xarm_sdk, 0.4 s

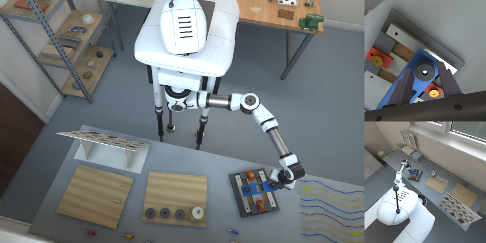R 511 580 138, 1 0 -100, 30 95 0, 40. Base. Camera 888 141 1284, -48 -8 -87, -22 98 3
arm.set_servo_cartesian([511.2, 580.2, 138.1, 179.8, 0.6, 162.4])
arm.set_gripper_position(311)
base.move(0.0, 0.0, 0.0)

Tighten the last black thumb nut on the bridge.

arm.set_servo_cartesian([511.1, 579.9, 138.2, 180.3, 0.5, 199.2])
arm.set_gripper_position(2)
